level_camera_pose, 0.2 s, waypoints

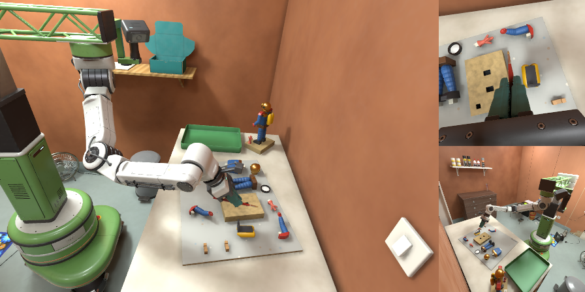R 96 570 566, 61 79 7, 9 2 -100, 8. Base. Camera 699, 3 53 85, 100 -6 0
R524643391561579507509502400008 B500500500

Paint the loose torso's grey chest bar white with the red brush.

R530640403554584505506502400000
